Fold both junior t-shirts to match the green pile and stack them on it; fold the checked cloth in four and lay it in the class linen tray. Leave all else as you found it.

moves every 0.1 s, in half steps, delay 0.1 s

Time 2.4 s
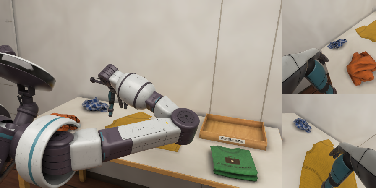C517 R471625586499600500540501591119t521486652i530630654m506630655e545604491 L336610628500600499459499409119t522514652i530370654m506370654e244623562

hold
B500499500
B500496500
B500491500
B500487500
B500483500
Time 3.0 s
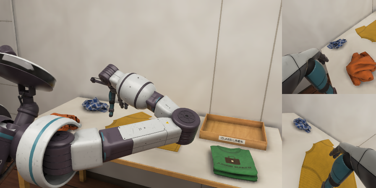C517 R472625586500600500540501591119t521486652i530630654m506630655e547604490 L337610627500600499459499409119t522514652i530370654m506370654e246623561

B500479500
B500475501
B500472501
B500469500
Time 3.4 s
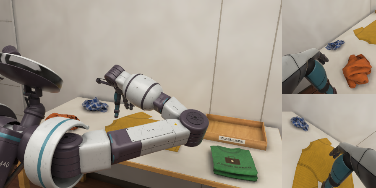C517 R480625582500600500540501591119t521486652i530630654m506630655e555604487 L346610624500600499460499409119t522514652i530370654m506370654e254623557

B500467500
B500465500
B500464501
B500463501
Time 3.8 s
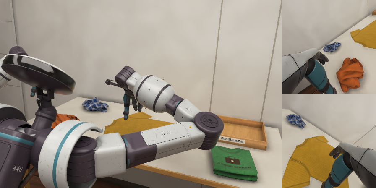C517 R493625576499600500540501592119t521486652i530630654m506630655e568604481 L359610618500600499460499409119t522514652i530370654m506370654e267623551

B500462500
B500462500
B500463500
B500464501
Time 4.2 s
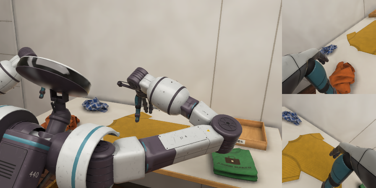C517 R508625570499600500540501592119t521486652i530630654m506630655e583604475 L374610611500600499460499408119t522514652i530370654m506370654e282623545

B500466501
B500468500
B500470500
B500473500
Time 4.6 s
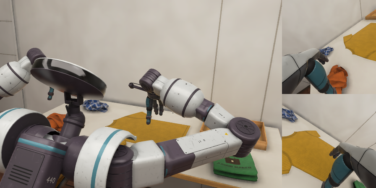C517 R522625564499600500540501592119t521486652i530630654m506630655e597604469 L387610605500600499460499408119t522514652i530370654m506370654e295623538

B500476500
B500480500
B500484501
B500488501
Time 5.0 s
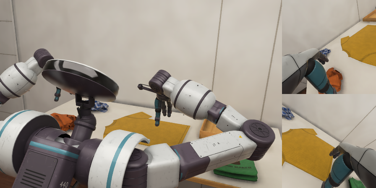C517 R532625560499600500540501592119t521486652i530630654m506630655e607604465 L397610601500600499460499408119t522514652i530370654m506370654e305623534

B500492500
hold
hold
hold
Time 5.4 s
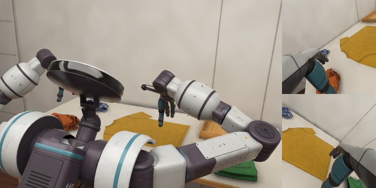C517 R535625558499600500540501592119t521486652i530630654m506630655e610604463 L400610599500600500460499408119t522514652i530370654m506370654e309623532

R501500502t500502501i500498501m500497500 L507502497t500498501i500502501m500503500
R507502501t500506501i500494501m500494500 L522502489t500494501i500506501m500506500
R512504502t500509501i500491501m500491500 L535504484t500491501i500509501m500509500
R512504502500498500500t500510501i500490500m500490500 L542506481500498500500t500490501i500510500m500511500
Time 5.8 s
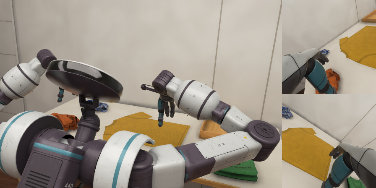C517 R535625559499600500540501592117t521489653i530627654m506627654e610604463 L402610598500600499460499408118t522511653i530373654m506373654e310624534

R512506504t500510500i500490500m500489500 L549510478t500490500i500510500m500511500e527510530
R513508506500498500500t500511500i500490500m500489500 L557514475500498500500t500489500i500510500m500511500e520494524
R515510505t500511500i500490500m500489500 L559516474t500489500i500510500m500511500e526500528
R515510505500498500500t500511500i500489500m500489500 L556518473t500489500i500511500m500511500e532510530
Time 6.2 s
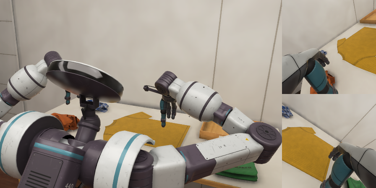C517 R538626559499600499539501592091t522502653i530613655m506614654e611605461 L412612594500600499461499408091t522498653i530386655m506386654e315625540

R515514505t500511500i500489500m500489500 L555522476500498500500t500489500i500511500m500511500e522498523
R514514503t500510500i500489500m500489500 L553522477t500490500i500511500m500511500e519492520
R513516501502498499500t500510500i500489500m500489500 L552524475t500490500i500511500m500511500
R512518502t500509500i500489500m500488500 L550526475499500498500t500491500i500511500m500511500
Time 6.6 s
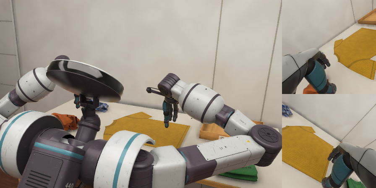C517 R541629560499600499538501593064t522515653i530600655m506601655e612607459 L425617588499600500463500407064t522485653i530400655m506400654e321625546

R512520504t500509500i500489500m500488500 L549526478t500491500i500511500m500511500e521498520
R512520504t500509500i500494500m500494500 L546530479500498500500t500491500i500506500m500506500e517490517
R512520502500498500500t500509500i500494500m500495500 L544530480t500491500i500506500m500505500e525504520
R512520502t500501499i500497499 L544530480t500499500m500501500
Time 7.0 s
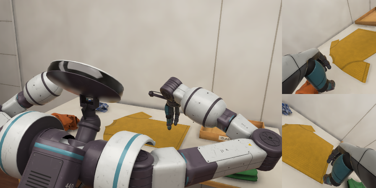C517 R544633561500600500537500593040t522526653i530587655m506587655e613609457 L435623583500600500463500407041t522474653i530413655m506413654e327626551

R512524502t501510498i500489498m500493499 L542532481t500489498i500511498m500506499
R510524503t500501500i500499500m500498500 L542534481t500499500i500501500m500502500e524504516
R509524501t500503500i500499500m500499500 L538534482t500497500i500502500e513492512
R508524499t500511498i500495499m500497499 L536534481t501490498i500504499m500503499e518500512
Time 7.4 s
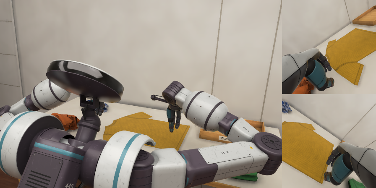C517 R546638561500600500536500593026t522534652i530579654m506582654e613612454 L445630579500600500464500407026t522466653i530421654m506417654e333629555

R508526499t499500500i500502500m500501500 L535536484499498498500t500501500i500498500m499500500e525514514
R509526501 L535536486m500500501
R507526501 L533538485t499506501m500498501
R506526500500498500500t500497501 L531538485
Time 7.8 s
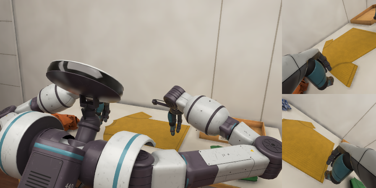C517 R548643561500600500536500593025t521536652i530581654m506582654e614615452 L453637576500600500464500407026t522465653i530419654m505417654e338631558

R506530498 L529542486
R507532497e503508486 L527546487
R506536500e502508488 L525550488
R504538500 L523550487
